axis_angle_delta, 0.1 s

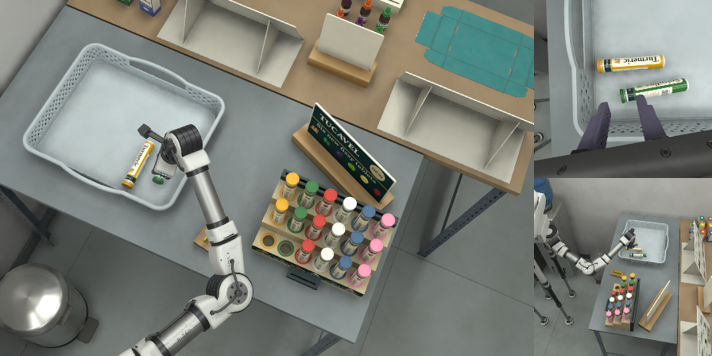R 821 32 1003, 6 38 -92, 100 -5 4, 35. Base. Camera 244 -262 2494, 37 1 -93, 19 -98 7

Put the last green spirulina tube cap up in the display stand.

position: 0.6 0.2 -0.8; rotation: -0.25 -0.31 0.91 10.4
base: 0.0 0.0 0.0
